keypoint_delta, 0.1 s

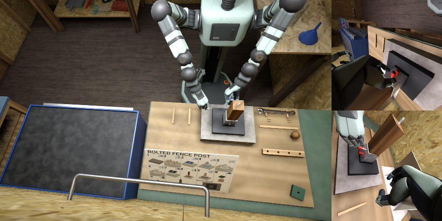R 104 909 407, 0 100 0, 56 0 -83, 20, tips 14 17 90, 14 62 92, 5 36 62, -8 34 56. L 277 953 434, 23 77 -59, 94 -34 -8, 11, tips 12 -23 105, 12 -58 106, 5 -37 62, -8 -34 55. Base. Camera 1136, -8 92 39, 100 9 0

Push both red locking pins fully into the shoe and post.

R500500500503500496498500503t500500500i500500500m500500500r500500499 L503516523489492485500488484t500494500i500500500m500500500r500500500 B500500500
